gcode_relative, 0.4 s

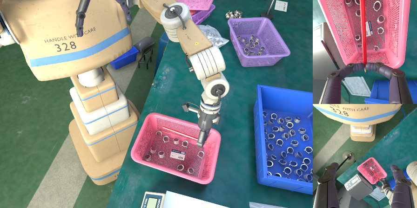R 279 50 467, 0 0 -100, 0 100 0, 126, tips 0 -74 146, 0 74 147. L 607 208 142, 24 -16 -96, -50 82 -27, 1, tips 0 10 129, 0 -8 130. Camera 830 -100 837, -52 29 -81, 50 87 0

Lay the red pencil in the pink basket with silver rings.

T1 G91 G1 X-0.2 Y0.2 Z-0.1
T2 G91 G1 X-1.7 Y-23.0 Z-1.6 A-0.1 B-0.2 C0.4 S0.0
